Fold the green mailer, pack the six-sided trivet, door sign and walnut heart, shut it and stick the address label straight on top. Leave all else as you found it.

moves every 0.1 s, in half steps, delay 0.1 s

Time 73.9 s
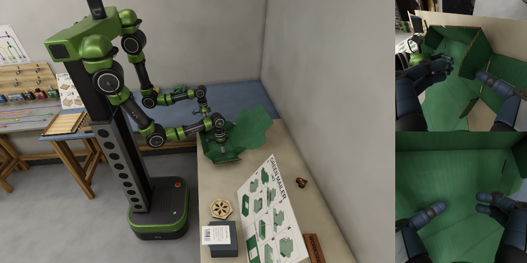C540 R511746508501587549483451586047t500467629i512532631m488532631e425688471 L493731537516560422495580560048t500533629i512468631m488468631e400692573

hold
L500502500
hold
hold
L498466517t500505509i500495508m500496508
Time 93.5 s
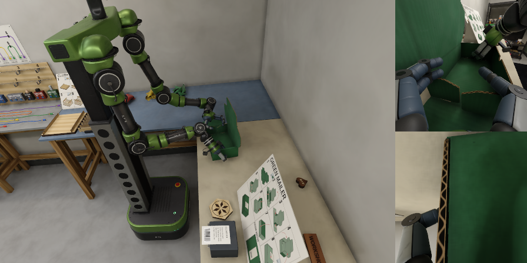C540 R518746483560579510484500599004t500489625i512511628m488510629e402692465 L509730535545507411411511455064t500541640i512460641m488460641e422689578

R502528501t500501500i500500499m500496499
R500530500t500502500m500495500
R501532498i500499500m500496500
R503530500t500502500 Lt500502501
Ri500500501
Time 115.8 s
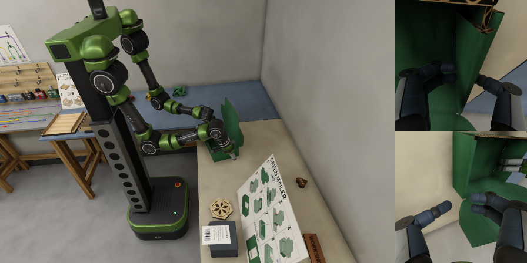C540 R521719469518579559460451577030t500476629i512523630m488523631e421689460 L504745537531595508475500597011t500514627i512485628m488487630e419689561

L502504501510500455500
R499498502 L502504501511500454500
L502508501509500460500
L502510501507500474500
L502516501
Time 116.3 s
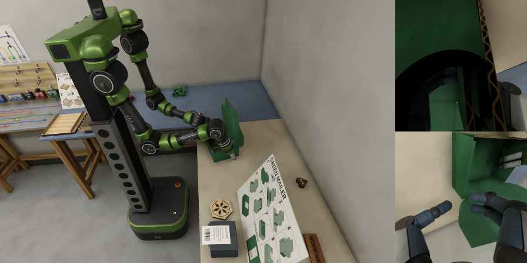C540 R521718469518579559460451577030t500476629i512523630m488523631e421689460 L505745538557581515475500597008t500513627i512487626m488489629e410691564

L502518501t500491497i500505499
L500520500
hold
Lt500489494i500503501m500507497
hold
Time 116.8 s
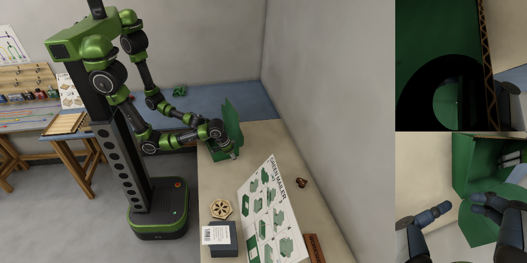C540 R521718469518579559460451577030t500476629i512523630m488523631e422689460 L505746538559579516475500597005t500512627i512490625m488491628e409691565

hold
L501518498t500492495i500501500m500506498
L501520498t500494497i500499501m500504499
L500524497t500496499i500498502m500502500
L500528497t500497500i500497502
L501530498t500498500m500501500
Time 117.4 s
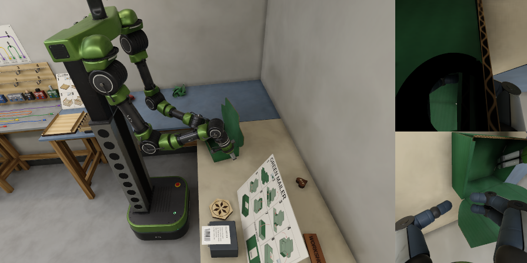C540 R521718469518579559460451577030t500476629i512523630m488523631e422689460 L505746538559580516475500597005t500512626i512489627m488491628e410691565

L500532500i500497501
L502528501m500500501
Lt500498500
hold
L502522501
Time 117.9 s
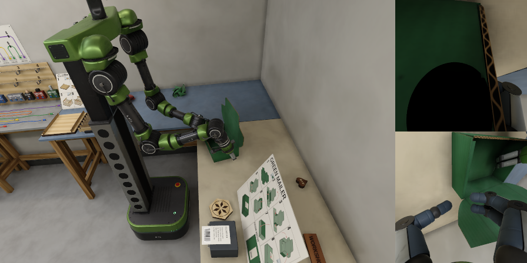C540 R521718469518579559460451577030t500476629i512523630m488523631e422689460 L505748537556581515475500597009t500514627i512486629m488490629e410691564

L503512503i500499500
L503500503m500499500
L503498503
Lt500496499i500501500m500501500
Lt500497499
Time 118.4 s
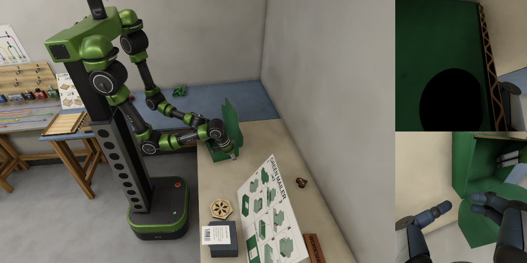C540 R521719469518579559460451577030t500476629i512523630m488523631e422689460 L505747537557581515475500597009t500514628i512485629m488489629e410691564

hold
Lm500503499
Lt500497499
Rt500498502i500502502m500502502 Li500501500
Rt500487512i500513511m500512511
Rt500468517i500532517m500531517
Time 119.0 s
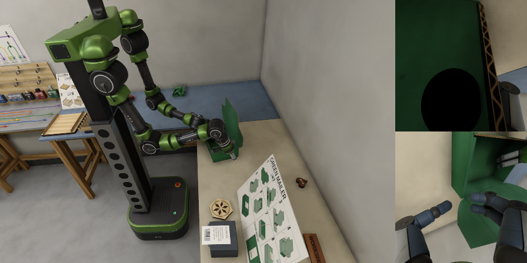C540 R521718469518579559460451577030t500476630i512523631m488523631e422689460 L506747537558580515475499597008t500513628i512486629m488490630e410691565

Rt500457514i500540514m500539514 Lm500504499
Rt500463505i500535506m500534506 Lm500504498
Rt500479500
Rt500490498i500512498m500513498 Lt500497499
Rm500507499 L499502502
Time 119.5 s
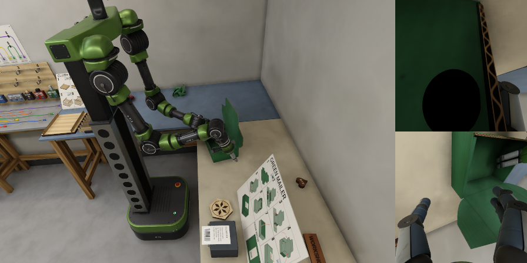C540 R521718469518579559460451577121t500429646i512568648m488567648e422689460 L506747537558580515475499597007t500513628i512487629m488490630e410691565

Ri500504499
R493504481495506503500t500502501i500498501m500498501 Lt500498499m500502499
R482512444486514509500t500508503i500493502m500493502 Lt500500499m500501500
R472518411480522514500t500503501i500498501m500499501 L497486500493504499500t500502500i500499500m500499500
R463524393474526517500t500508503i500494502m500495502 L494458500482510505500t500503500i500497500m500497500
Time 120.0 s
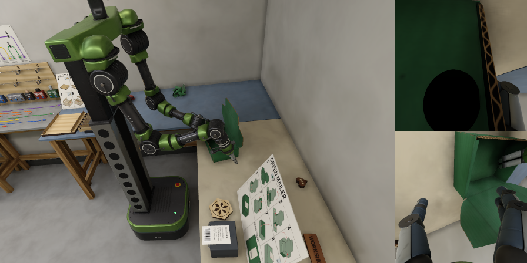C540 R521719466518580557463452580126t500427646i512571647m488571647e421689460 L506747538558580515475499597008t500513629i512487629m488489630e410691565

R463524388473528519500t500499499i500501499m500500499 L493432502472516510500t500504500i500495500m500496500
R463526388472530520500t500502500i500498500m500498500 L492418503465518512500t500507500i500492501m500490500
R464526386472530520500t500508502i500494502m500494502 L492418509461520514500t500508500i500493501m500490500
R464526386472530520500t500498499i500502499m500502499 L493424517458520511500i500495501
R464526386472528520500t500501500i500499500m500499500 L491428529458520508500t500504501i500497501
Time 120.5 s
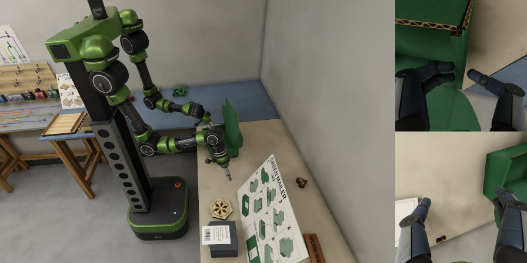C540 R514725442516591537486465593118t500433648i512567648m488568648e421689457 L504735537553585494484517597023t500520629i512480629m488481631e405692569

R463526385472528520500t500504500i500496500m500497500 L484434542459520507500
R464526386470528519500t500496498i500503498m500502498 L478438558458516506500
R464526386470530519500m500503498 L472444571455512506500
R464526386470530519500i500506498 L463450579456504504500
R464526386472530520500 L456458581458492503500
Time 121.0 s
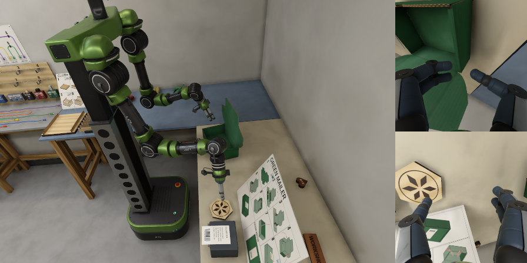C540 R507731417509598515510484598118t500432647i512567647m488567647e423688454 L501722546545581462494545589030t500524630i512477630m488477630e397692574

R471522405476524516500i500501500 L450468578462482504500
R481514440 L447478573463472505500
L453486557472474505500
L470492535
hold
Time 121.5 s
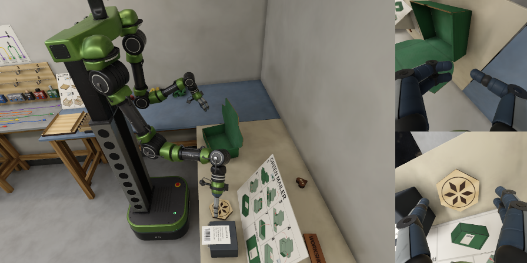C540 R502735400500600501525499597124t500429646i512570646m488570646e427687451 L491715561549569446484568572030t500524630i512477630m488477630e385692573

hold
hold
hold
hold
hold
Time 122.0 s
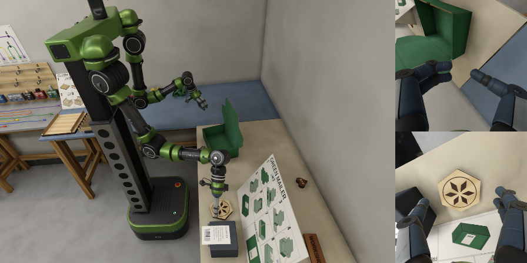C540 R502735400500600500525500597124t500429646i512570646m488570646e427687451 L490714562550568446481569569030t500524630i512477630m488477630e384691572

L497498503
L496498505
hold
L497500503
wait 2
R503512497500502500500
R508526494
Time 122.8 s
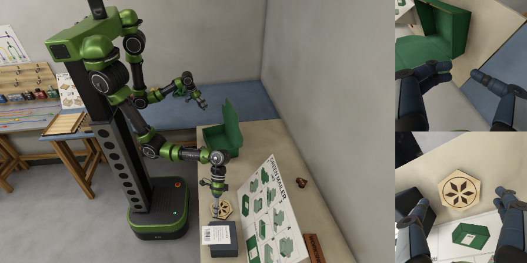C540 R502735400500600500525500597124t500429646i512570646m488570646e427687451 L490714563550568446481569570030t500524630i512477630m488477630e383691572

R509538492
R508542494500502500500
R504542495
R503540497
R498528499
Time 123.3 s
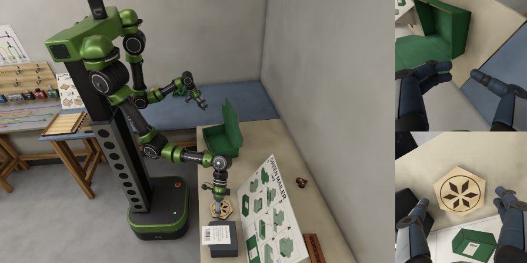C540 R503743398500600500526500596124t500429646i512570646m488570646e429686450 L490714563550568446481569570030t500524630i512477630m488477630e383691572

hold
hold
Rt500504500i500495500m500495500
Rt500512500i500488500m500488500
Ri500488500m500488500
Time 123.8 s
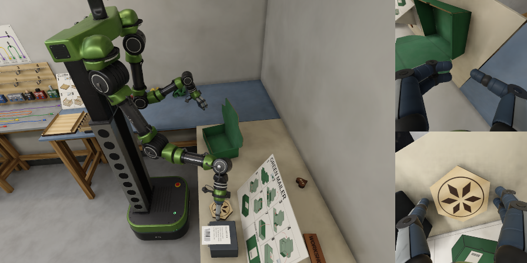C540 R503746398500600500526500596122t500430646i512569647m488569647e429686449 L490714563550568446481569570030t500524630i512477630m488477630e383691572

Rt500511500i500488500m500489500
Rt500501500i500498500m500498500
Rt500507501i500494501m500494501
Rt500513501i500490501m500490501
Rt500517501i500487501m500487501
hold
Rt500516500i500486500m500486500
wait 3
R499498502
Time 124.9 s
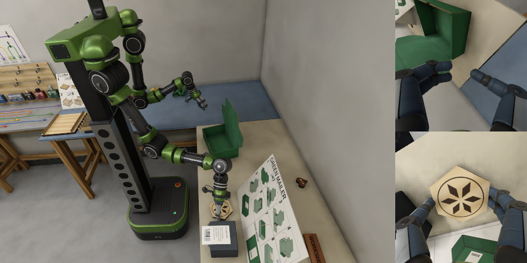C540 R503746398500600500526500596095t500443645i512555647m488555646e429686449 L490714563550568446481569570030t500524630i512477630m488477630e383691572

Rt500515501i500488501m500488501
Rt500508501i500494501m500494501
Rt500501500i500499500m500499500
Rt500498500i500501500m500501500
Rt500497500i500503500m500503500
Rt500496500i500504500m500504500
Rt500494500i500506500m500506500
Rt500496500
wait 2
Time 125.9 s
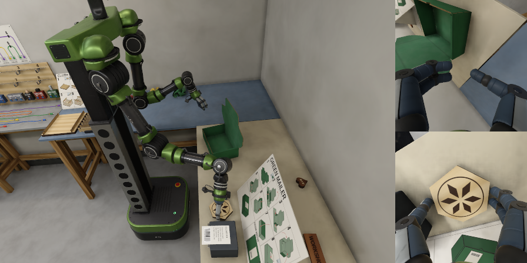C540 R504746398500600500526500596110t500436645i512562647m488562647e429686449 L490714563550568446481569570030t500524630i512477630m488477630e383691572

hold
R496486502t500493500i500507500m500507500
R490466502
R486446504i500506500m500506500
R485434505
R486442504
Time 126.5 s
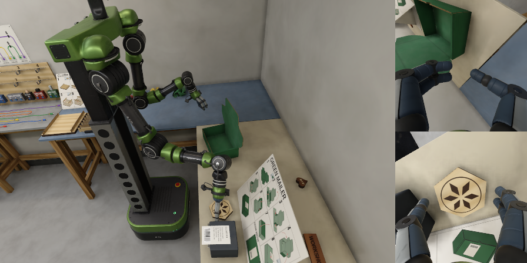C540 R502741398500600500526500596124t500429645i512570647m488570646e428686450 L490714563550568446481569570030t500524630i512477630m488477630e383691572

hold
R496484502
hold
hold
hold
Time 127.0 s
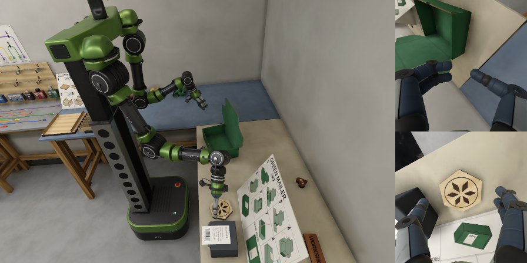C540 R501735399500600500526500596125t500428645i512570647m488570647e427687450 L490714563550568446481569570030t500524630i512477630m488477630e383691572

R503512500
R507526498
R511538496
R511544496
R507544498
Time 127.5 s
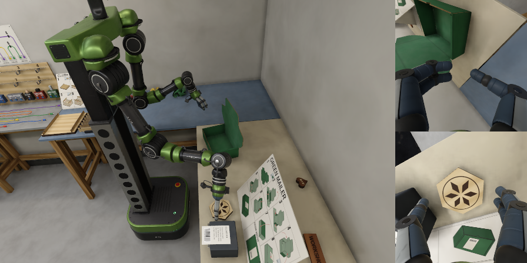C540 R503739398500600500526500596125t500428645i512570647m488570647e428686450 L490714563550568446481569570030t500524630i512477630m488477630e383691572

R503542500
R500530500
hold
hold
Rt500505500i500496500m500496500
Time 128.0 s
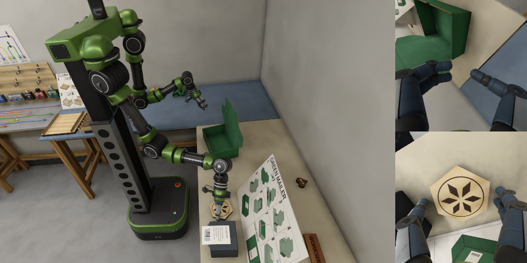C540 R504746398500600500526500596125t500428645i512570647m488570647e429686449 L490714563550568446481569570030t500524630i512477630m488477630e383691572

Rt500513500i500488500m500488500
Rt500513500i500488500m500488500
Rt500512500i500489500m500489500
Rt500503500i500498500m500498500
Rt500507501i500495501m500495501
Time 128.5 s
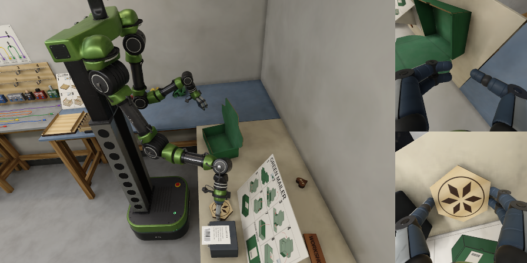C540 R504746398500600500526500596097t500443646i512557647m488557647e429686449 L490714563550568446481569570030t500524630i512477630m488477630e383691572

Rt500513501i500490501m500490501
Rt500517501i500487501m500487501
hold
Rt500517501i500486501m500485501
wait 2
R499452502498498499500
R497406503500496500500
R499372513500490500500
R499370528500484500500
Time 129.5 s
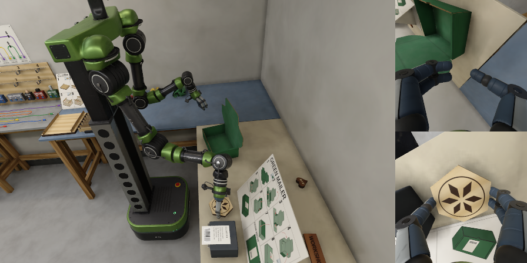C540 R504738398500600500525500597095t500445646i512557647m488557647e428686450 L490714563550568446481569570030t500524630i512477630m488477630e383691572

R503398564500478500500
R506432599500474500500
R508466627500472500500
R509484638500470500500
R509494641502470501500
